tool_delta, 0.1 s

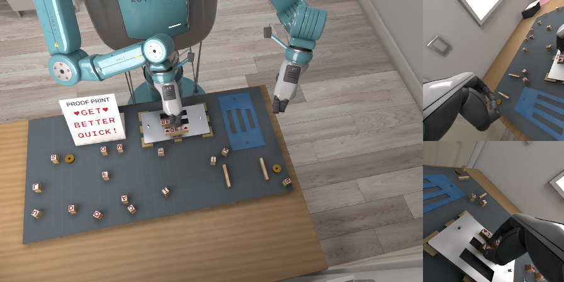R -70 815 463, 1 100 0, 20 0 -98, 8, tips 15 31 124, 16 64 125, 7 44 64. L 209 692 442, 0 100 0, 22 0 98, 0, tips 17 -42 106, 19 -54 107, 7 -44 68. Base. Camera 876, 4 90 43, 100 -5 0

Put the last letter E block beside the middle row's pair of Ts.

R495507488500500486501t500499500i500500500m500499506 Lt500499500i500501499m499500499
